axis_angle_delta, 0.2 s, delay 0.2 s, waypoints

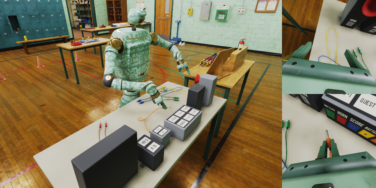R 534 -183 80, 39 41 -83, 72 -70 -1, 13. L 445 309 161, 55 -1 -83, 0 -100 1, 110. Base. Camera 1095 -1084 754, -59 66 -47, 75 66 -1

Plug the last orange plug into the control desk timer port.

right position: 0.0 -5.0 0.3; rotation: 0.00 0.00 -1.00 20.0; gripper: 0.0
left position: 0.0 -0.1 0.0; rotation: 0.26 0.94 0.23 0.7
base: 0.0 0.0 0.1
